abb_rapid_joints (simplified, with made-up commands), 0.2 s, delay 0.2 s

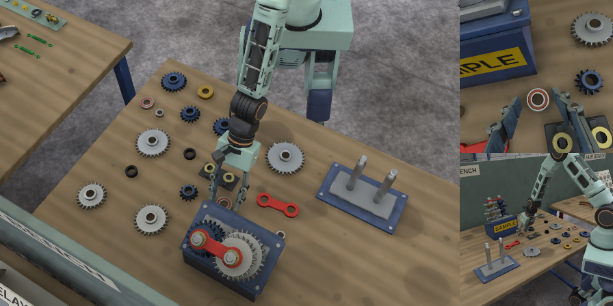R joints 14 41 -4 113 18 -2 -11, 579 -179 36, 43 -18 -88, -38 -92 0, 60. Torso joints 380. Base. Camera 1111 -132 1131, -52 -3 -85, -6 100 0
MoveAbsJ [13.9,41.2,-3.5,113.0,17.5,-2.1,-11.3], v10, fine, tool0;
g_MoveTo 59.6;
Set_torso [380.0];
Set_base [0.0,0.0,0.0];

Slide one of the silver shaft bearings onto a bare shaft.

MoveAbsJ [14.7,42.3,-2.7,112.8,17.3,-3.2,-11.3], v30, fine, tool0;
Set_base [-0.1,0.1,0.0];
